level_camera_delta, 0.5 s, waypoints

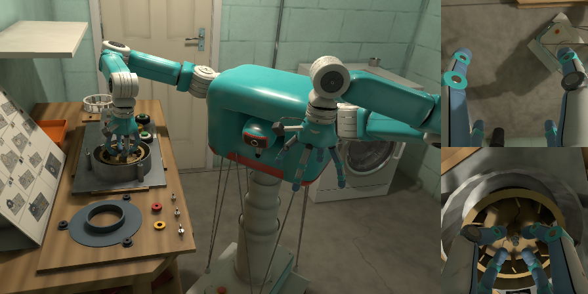R -266 524 916, -9 100 2, -49 -6 87, 30, tips 0 -22 122, 21 0 122, 0 22 122, -21 0 122. L 219 394 645, 0 100 0, -83 0 55, 126, tips 0 73 123, 73 0 123, 0 -73 123, -73 0 123. Base. Camera 603, 3 47 88, 100 -6 0

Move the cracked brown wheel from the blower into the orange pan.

R500520501500499504491t500505499i493500498m500493498r507500498 L500500500 B500500500
